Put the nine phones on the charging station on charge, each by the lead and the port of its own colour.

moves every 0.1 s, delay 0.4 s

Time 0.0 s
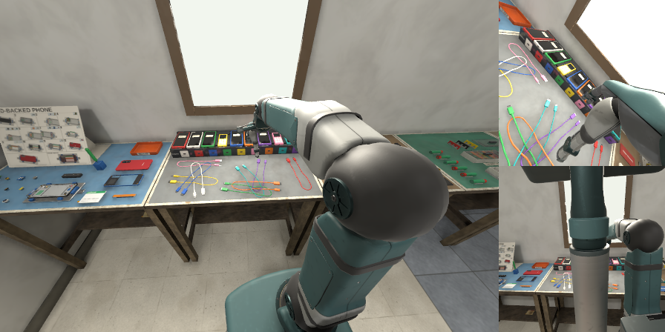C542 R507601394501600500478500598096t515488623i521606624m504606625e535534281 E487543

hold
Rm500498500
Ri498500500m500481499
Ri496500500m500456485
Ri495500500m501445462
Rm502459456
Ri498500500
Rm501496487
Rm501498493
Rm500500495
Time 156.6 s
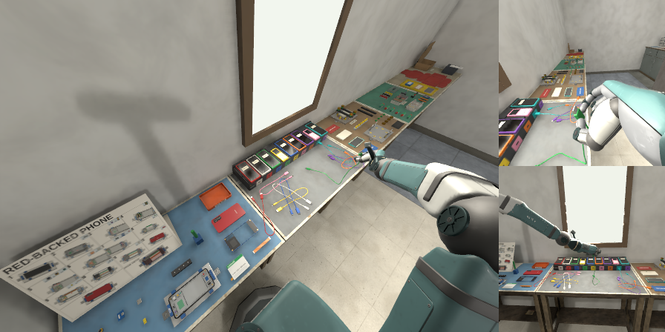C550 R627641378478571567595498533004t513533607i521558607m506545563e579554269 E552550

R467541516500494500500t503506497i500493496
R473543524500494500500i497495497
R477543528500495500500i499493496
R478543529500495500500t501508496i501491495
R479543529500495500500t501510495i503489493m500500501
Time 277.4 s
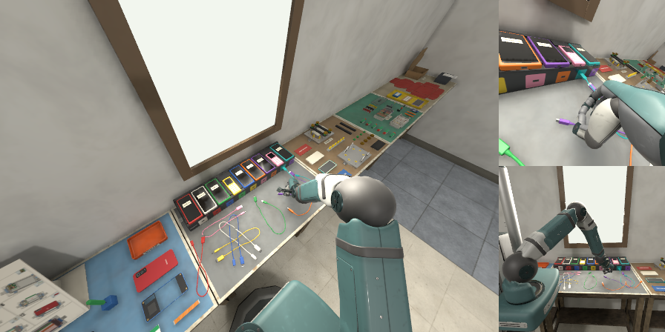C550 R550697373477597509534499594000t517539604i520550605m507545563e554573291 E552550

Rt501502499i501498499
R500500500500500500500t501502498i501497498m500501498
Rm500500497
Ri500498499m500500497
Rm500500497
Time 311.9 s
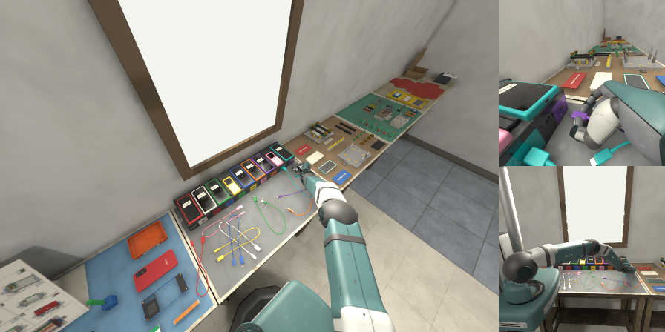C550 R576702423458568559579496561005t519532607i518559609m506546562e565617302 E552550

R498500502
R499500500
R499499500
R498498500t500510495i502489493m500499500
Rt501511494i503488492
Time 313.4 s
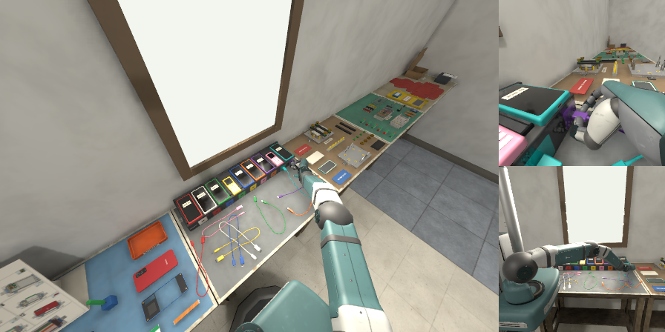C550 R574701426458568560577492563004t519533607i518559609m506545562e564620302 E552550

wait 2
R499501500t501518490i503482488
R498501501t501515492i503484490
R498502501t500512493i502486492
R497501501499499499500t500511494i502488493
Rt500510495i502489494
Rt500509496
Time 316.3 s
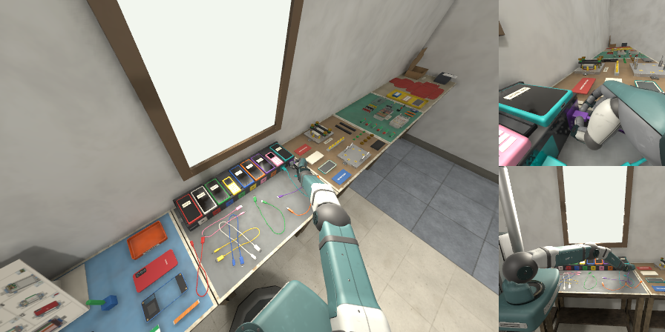C550 R573701427458568560577492563004t518534607i518560609m507545563e564623302 E552550

hold
R499500500
R500500500
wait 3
Rt503522486i505477483
Rt501509496i502490495
Rt500499500i500501500
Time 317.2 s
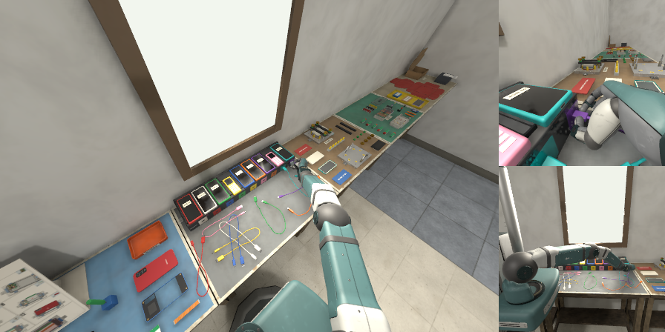C550 R573701427458568560577492563004t518534607i518560609m507545563e564623302 E552550

Rt500497501i500503500
Rt500495501i499505500
Rt499491501i498509499m500499504
R499500500t499494500i499507499m500500506
Rt499498499i499503499m500500506
R500499499m500500506
R502496496499501501500m500499505
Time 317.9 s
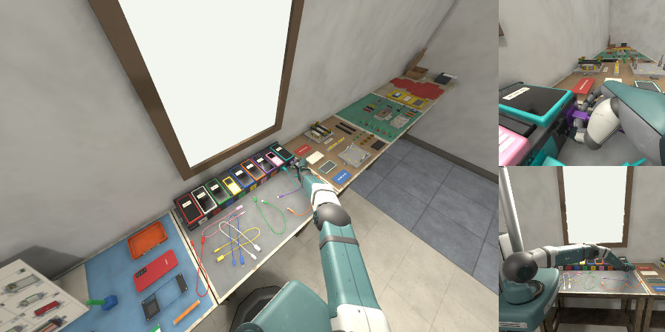C550 R573701427458568560577492563014t518526608i517567609m507544565e564623302 E552550

R505492492497502502500m500499505
R509484488497503503500
R511477485498503503500m500500501
R508471478499503502500
R502469470
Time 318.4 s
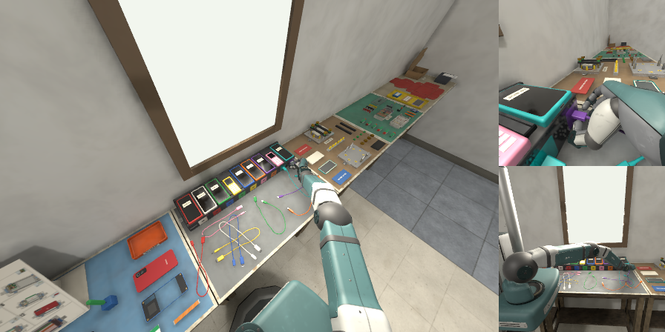C550 R574700425457568560578494562015t517526607i517568608m507543573e564619302 E552550

R493478460499500499500
R486492451498498499500
R482501447
R481502447499498500500
R480502447499497499500
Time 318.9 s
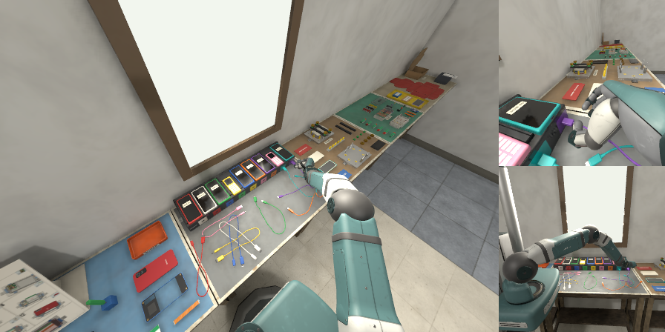C550 R576687412458568560580497559015t517526607i517568608m507543574e566594299 E552550

R480503447
R480503446498497500500
R480503446498497500500
R480503447499497499500
R480503449499497499500
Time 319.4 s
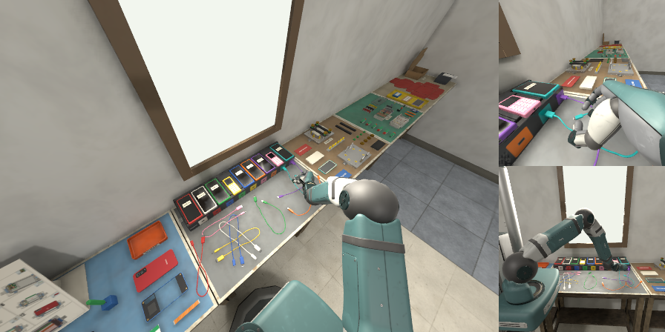C550 R566688381457569557578497562015t517526607i517568608m507543574e563577292 E552550

R486502466
hold
R497501499
hold
R499500500500500500500
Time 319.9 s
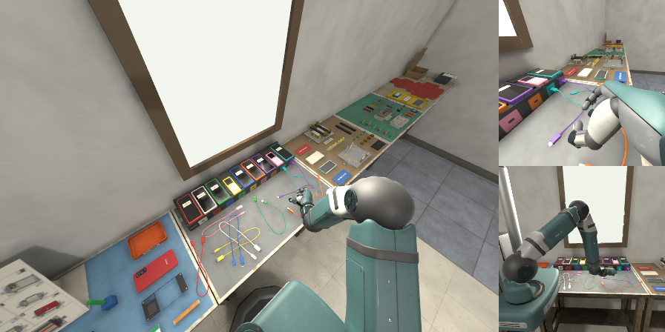C550 R559688359455571554576498566015t517526607i517568608m507543574e560569288 E552550

hold
R499504496499499499500
R496513488496497497500
R494521480493495495500
R493524478493494494500
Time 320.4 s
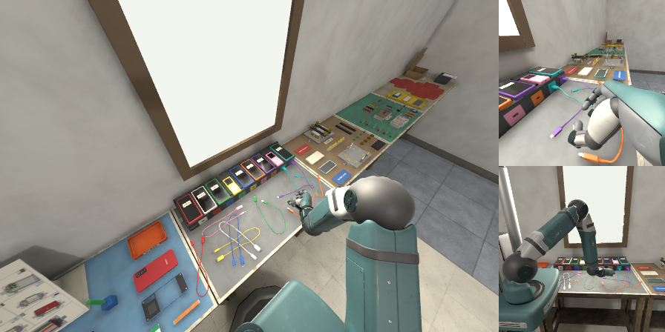C550 R558689359455571554575498566015t517526607i517568608m507543574e559569288 E552550

R494522481494494494500
R496521487496496496500
R498518493498498498500
R499516497
R498512497
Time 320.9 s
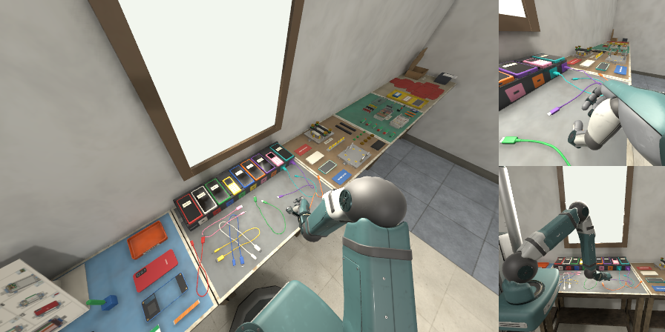C550 R555699349457580542569498572015t517526607i517568608m507543574e559572290 E552550

R496506495500499500500
R494501494
R494500493500499500500
R496499496
R502497502
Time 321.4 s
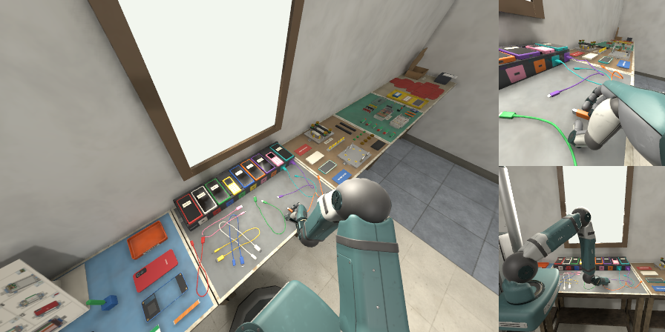C550 R554706347457581541568498574015t517526607i517568608m507543574e558578293 E552550

R505495505500501500500
hold
R501499501
hold
hold
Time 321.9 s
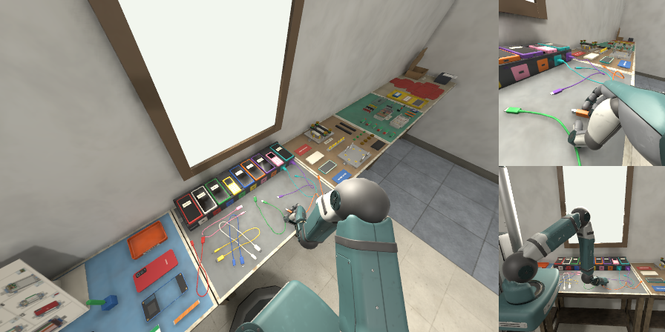C550 R554705346457581541567498574015t517526607i517568608m507543574e558577293 E552550

hold
R503502502
R505504504499501500500
R504505503
R502505501
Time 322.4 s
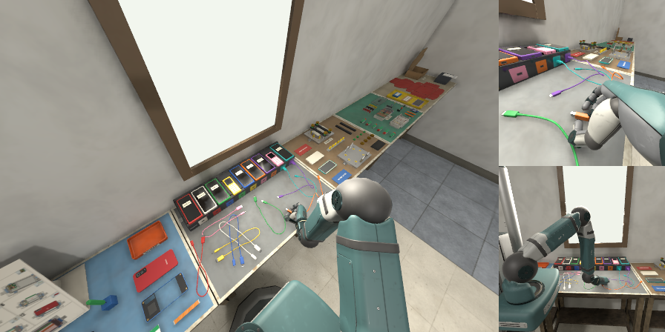C550 R554704347457581541568498574015t517526607i517568608m507543574e558577293 E552550

R500505500
R500504500
R500503500
hold
hold
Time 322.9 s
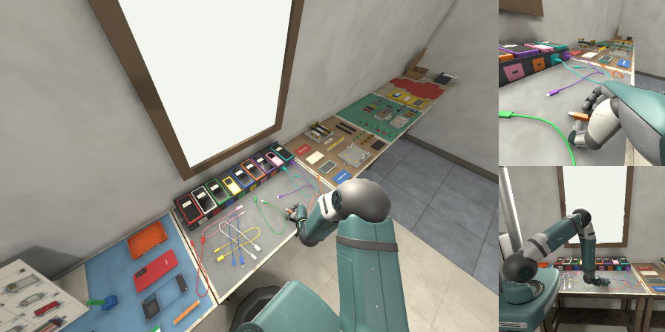C550 R555707348458581540568499573015t517526607i517568608m507543574e559579294 E552550

Rt500505500i501495500
R500504500
R500506500i501495500
R500506500i500495500
R500507500i500495500
R500508500t499502500i500495500
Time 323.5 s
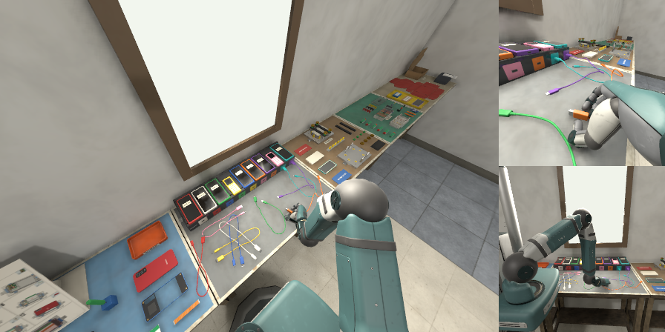C550 R555707348458581541568499573011t518528606i518565608m507543574e559580295 E552550

Rt499503500i501495500
R499509499t498504500i500495500
Rt498504500i500495500
Rt498504500i499500500
Rt498504500
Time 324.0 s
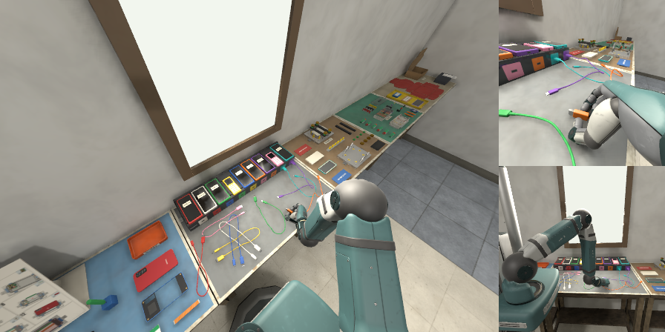C550 R555708348458581541568498573007t519530606i518561608m507543573e559580295 E552550

R499509499t498504500
Rt499503499i501497499
Rt499510495i502490495m500500498
Rt500517491i503484491m500500497
Rt500517491i503485492m500500497
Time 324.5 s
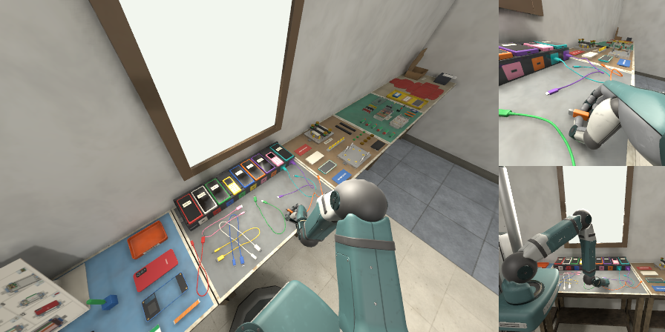C550 R555708348458581541568498573003t519533606i518559607m507543573e559580295 E552550

R500508500m500500497
R499508500t500517491m500500497
Ri503485492m500500497
Rm500500497
hold
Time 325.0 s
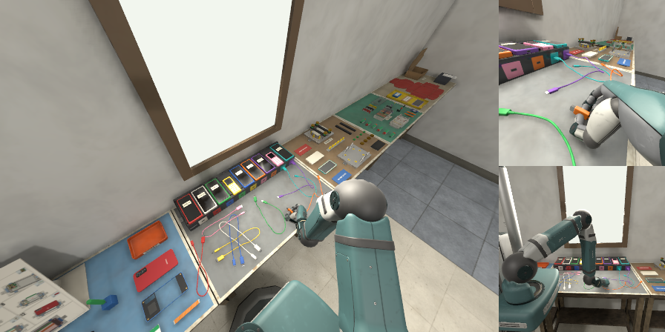C550 R555708348458581541568498573000t521536605i519555605m507543570e559581295 E552550

R500501501500500500500m500500497
R500500500
R500497500
R501487503500501501500i503486491m500501498
R505474508500502502500t500515491i503487492
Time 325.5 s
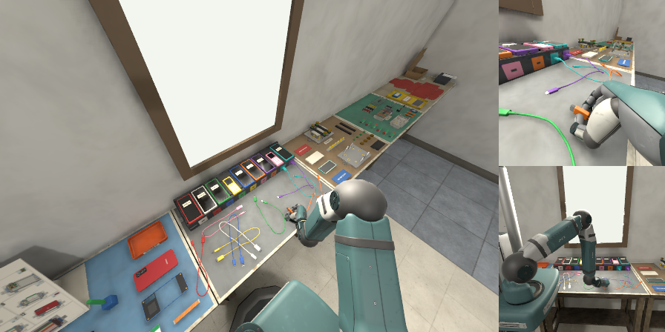C550 R556708348458581541568498573000t521536605i519555606m507544565e559580295 E552550

R509462515501503502500t499511494i502491495
R512455519502504502500t498506496i501494497m500501499
R513451521502504502500
R513450521502504502500
R513450520502504502500
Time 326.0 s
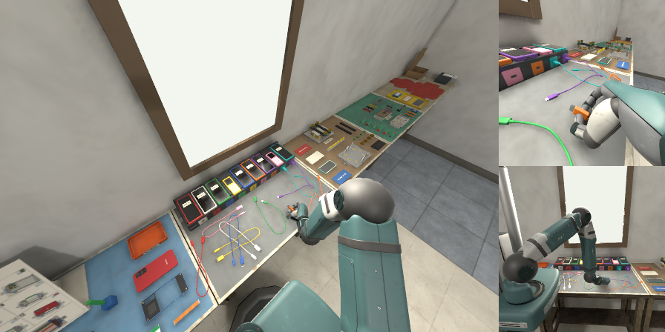C550 R558698351458580543570499571000t520536606i519555607m507544563e560572290 E552550

R512450519502503502500
R512449518502503501500
R511448517502503501500
R510448515502503501500
R509447514502502501500
